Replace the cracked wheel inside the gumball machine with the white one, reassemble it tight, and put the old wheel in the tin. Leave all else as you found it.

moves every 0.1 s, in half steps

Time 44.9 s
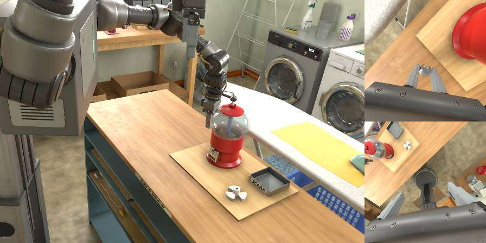C529 R507565453500600500508500400110e470481395 L543692584500600500462500408028e496581591

L494554515500512497500
L494536512502508499500
L497520505500504500500
L498508501500502500500
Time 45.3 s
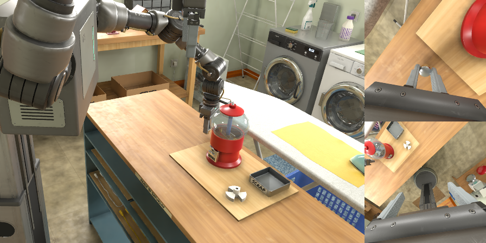C529 R507565453500600500508500400110e470481395 L542699586500600500457500410028e495588590

hold
hold
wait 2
L500502500
L500508500
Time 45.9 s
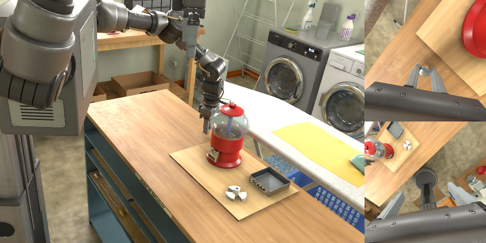C529 R507565453500600500508500400110e470481395 L542699586500600500457500410028e495588590

L500518500
L499522498
L499520498
L501512502500500500518
